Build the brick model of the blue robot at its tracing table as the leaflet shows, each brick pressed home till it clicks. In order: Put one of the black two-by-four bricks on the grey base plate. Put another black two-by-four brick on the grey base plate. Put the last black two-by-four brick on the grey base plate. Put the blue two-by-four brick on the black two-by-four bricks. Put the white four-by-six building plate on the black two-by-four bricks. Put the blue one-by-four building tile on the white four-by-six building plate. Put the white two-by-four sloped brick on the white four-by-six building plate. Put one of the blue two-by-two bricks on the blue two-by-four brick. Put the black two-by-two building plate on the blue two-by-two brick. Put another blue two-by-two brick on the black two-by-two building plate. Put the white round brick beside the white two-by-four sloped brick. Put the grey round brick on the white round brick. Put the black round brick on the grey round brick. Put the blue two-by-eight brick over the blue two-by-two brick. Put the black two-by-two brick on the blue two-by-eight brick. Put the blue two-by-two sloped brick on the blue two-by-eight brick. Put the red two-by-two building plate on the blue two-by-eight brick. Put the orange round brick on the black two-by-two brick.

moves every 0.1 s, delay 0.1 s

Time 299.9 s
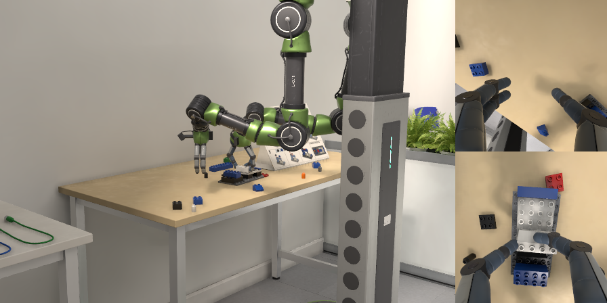C510 R514617830506599513588501452040t500472644i512512639m488545647e612569811 L475606770500600500505500600066t500542646i512459647m488459647e554570729

hold
hold
R502504502
hold
hold
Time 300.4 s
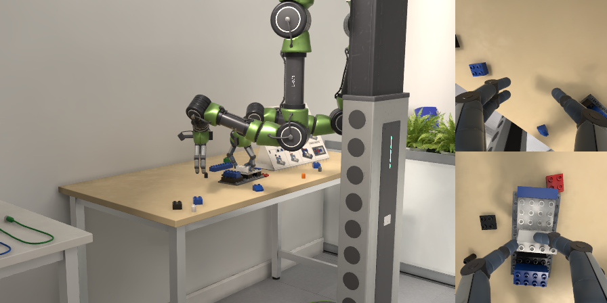C510 R514617830506599514588501452040t500472644i512512639m488545647e612569811 L475606770500600500505500600066t500542646i512459647m488459647e554570729

R501504505501499500500
R500504508
R500504509
R501504507500499500500
hold
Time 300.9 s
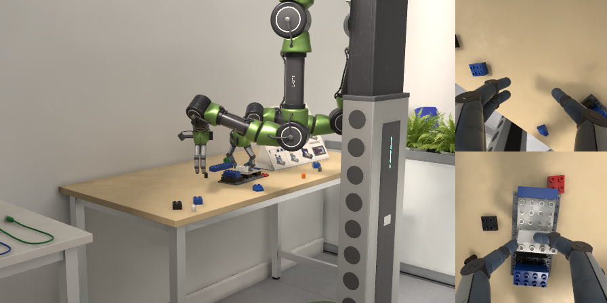C510 R514617832507599514588501453040t500472644i512512639m488545647e611569811 L475606770500600500505500600066t500542646i512459647m488459647e554570729

hold
hold
hold
R501504505501500501500
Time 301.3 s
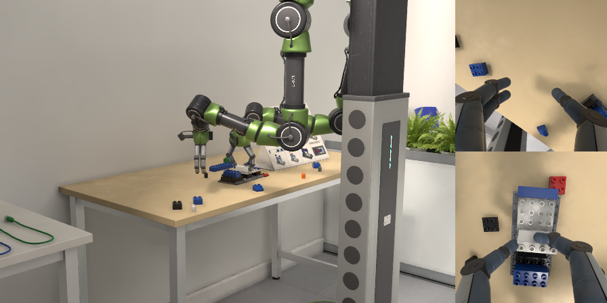C510 R513617832507599513588500453040t500472644i512512639m488545647e611569811 L474606770500600500505500600066t500542646i512459647m488459647e554570729

R501504508
R501504509
R501504507501499500500
hold
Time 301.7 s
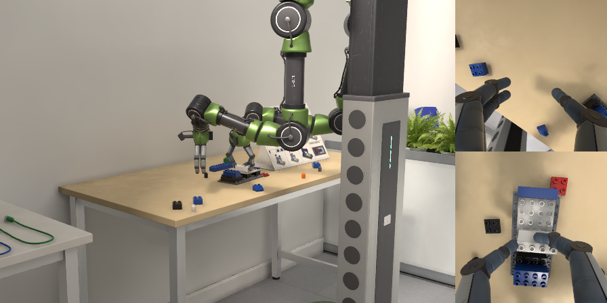C510 R513617834507599514589500454040t500472644i512512639m488545647e611569812 L475606770500600500505500600066t500542646i512459647m488459647e554570729

hold
R502504502501500501500
hold
hold
hold
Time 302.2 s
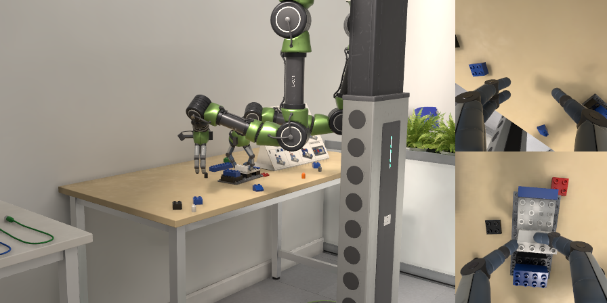C510 R513617834507599515589500454040t500472644i512512639m488545647e610568812 L475606770500600500505500600066t500542646i512459647m488459647e554570729

R501504505
R501504508501500501500
R501504509
hold
R501505505
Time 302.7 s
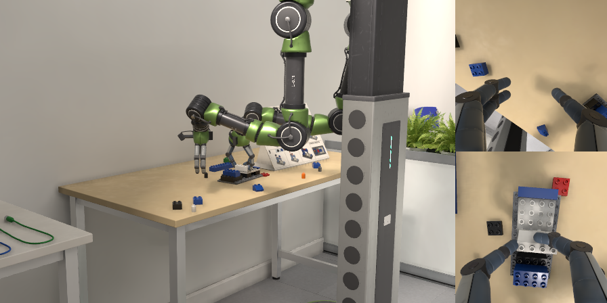C510 R513617835507599515589500454040t500472644i512512639m488545647e610568812 L475606770500600500505500600066t500542646i512459647m488459647e554570729

R501506504
R500506503
R500507501
R501507500
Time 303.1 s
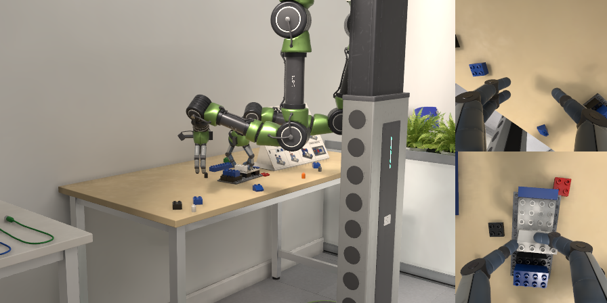C510 R513617836507599515589500454040t500472644i512512639m488545646e610568812 L475606770500600500505500600066t500542646i512459647m488459647e554570729

R502506499501500501500
hold
R503506499
R504506500
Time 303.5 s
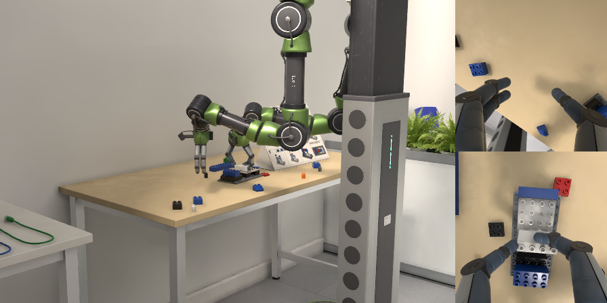C510 R513617836508599515589500454040t500472644i512512639m488545647e610568812 L475606770500600500506500600066t500542646i512459647m488459647e554570729

R505506501
R504507502
R504507503
hold
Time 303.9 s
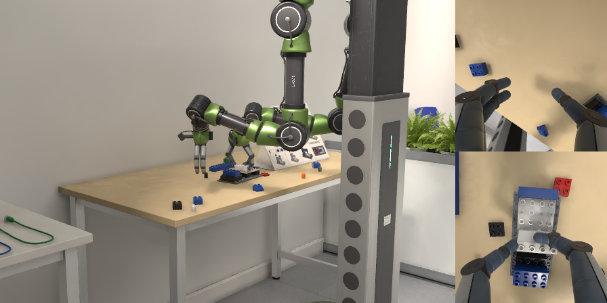C510 R513617836507599515589501455040t500472644i512512639m488545647e610568812 L474606770500600500505500600066t500542646i512459647m488459647e554570729

R503507503
R502507503i500500502
R502507502
R502510501500501500500
R503513501
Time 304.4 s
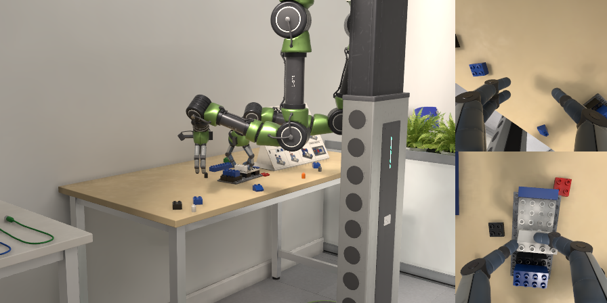C510 R513617836507599515589500454040t500472644i512512639m488545646e610568812 L475606770500600500505500600066t500542646i512459647m488459647e554570729

R503516501499501500500i500501503
R503519501498500499500
R503523501497501499500
R504525502497501499500
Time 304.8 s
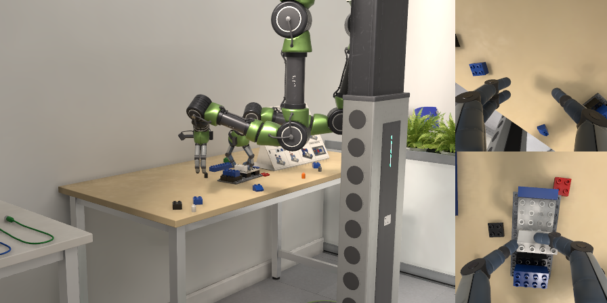C510 R513617836508599514589500454040t500472644i512512638m488545646e609568812 L475606770500600500506500600066t500542646i512459647m488459647e554570729

R504525501
R504524501
R504519501501500500500
R504514500503500501500
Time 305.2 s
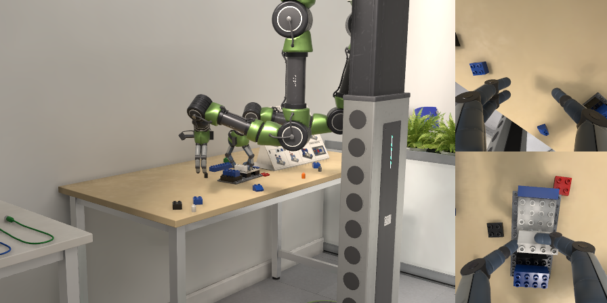C510 R512618836508599512589498454040t500473643i512513637m488546646e608568812 L475605770500600500506500600066t500542646i512459647m488459647e554570729

R504512500504500502500
hold
hold
hold
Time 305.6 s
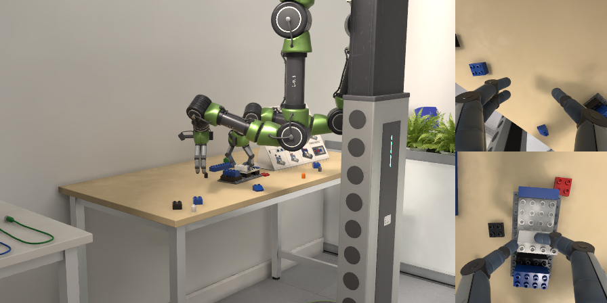C510 R513618836508599515589500454040t500473643i512513638m488546646e609568812 L475606770500600500505500600066t500542646i512459647m488459647e554570729

hold
R503510501
R503507501
R503504501
R503502501
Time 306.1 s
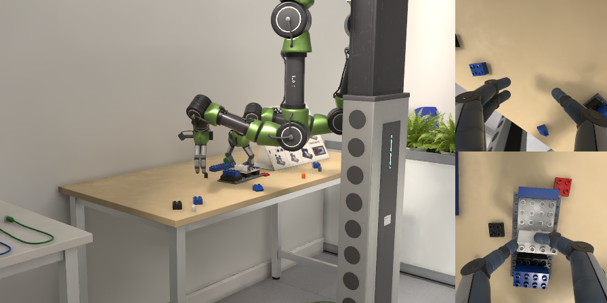C510 R513617836508599515589500454040t500472644i512512638m488546646e610568812 L475606770500600500505500600066t500542646i512459647m488459647e554570729

R503501501
hold
hold
hold
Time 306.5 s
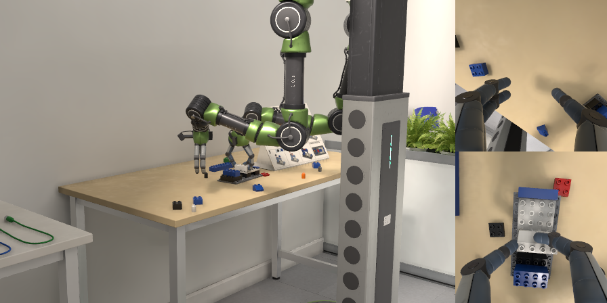C510 R513617836507599516589501454039t500472644i512512639m488546647e610569812 L474606770500600500505500600066t500542646i512459647m488459647e554570729

R501503504501500500500
R500504507502500499500
R500504508
hold
